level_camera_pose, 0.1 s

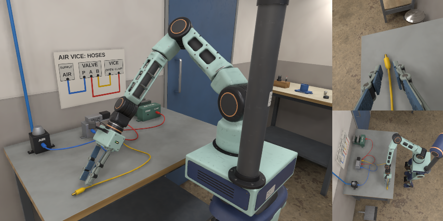R -269 490 699, -44 77 -46, -73 -1 68, 29. Base. Camera 540, 0 32 95, 100 -1 0
R433623425456577454427499568029 B500500500

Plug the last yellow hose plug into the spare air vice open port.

R430627422456577454427499568029
